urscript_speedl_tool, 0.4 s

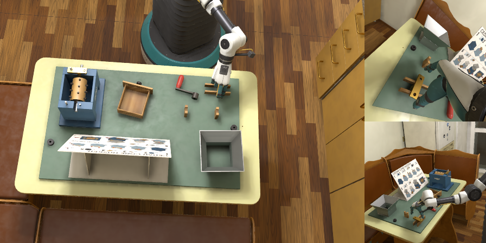R 315 1730 814, 0 100 0, -18 0 -98, 95, tips 15 -9 124, 24 100 126, 7 102 126, -10 40 66, -22 39 59. Base. Camera 1817, 7 94 34, 100 -8 0

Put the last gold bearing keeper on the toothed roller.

speedl(in_tool([-0.002, 0.002, 0.032, 0.00, 0.00, 0.02]), a=5)
rq_move(2)
set_thumb([0.000, 0.000, 0.000])
set_index([0.000, 0.000, 0.000])
set_middle([0.000, 0.000, 0.000])
set_ring([0.000, 0.000, 0.000])
set_little([0.000, 0.000, 0.000])
set_base([0.000, 0.000, 0.000])
